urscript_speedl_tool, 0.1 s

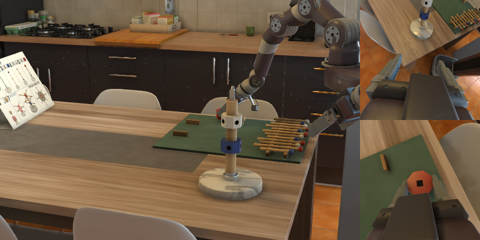R 190 653 2308, -57 74 34, 51 0 86, 60. L 364 404 1285, -41 67 62, 84 1 54, 94. Base. Camera 1445, 0 29 96, 100 1 0

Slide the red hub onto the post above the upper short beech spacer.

speedl(in_tool([0.071, -0.176, -0.162, 0.39, -0.08, -0.38]), a=5) # right
rq_move(121) # right
speedl(in_tool([0.000, 0.000, 0.000, 0.00, 0.00, 0.00]), a=5) # left
rq_move(0) # left
set_base([0.000, 0.000, 0.00])
